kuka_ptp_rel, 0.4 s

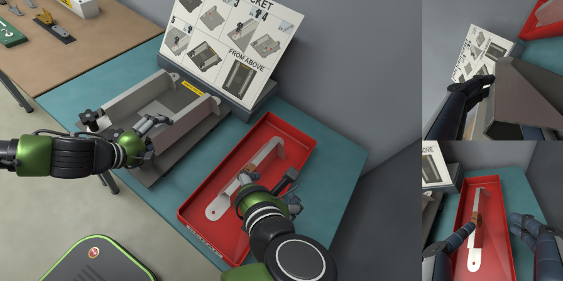R joints 35 -13 105 58 -81 37, 493 -334 133, 74 -6 -67, -8 -100 0, 60, tips 0 -39 146, 12 38 146, -12 38 147. L joints -42 -8 77 -40 -24 77, 517 -28 85, 99 -10 -2, -6 -37 -93, 0, tips 0 5 141, 12 -4 143, -12 -3 143. Torso joints 844. Base. Camera 237 -289 568, 52 23 -82, 55 -83 12

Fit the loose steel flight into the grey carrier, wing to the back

R: GRIP(60.0)
L: PTP_REL {A1 -0.82, A2 0.53, A3 -0.86, A4 -1.58, A5 -0.26, A6 2.03}
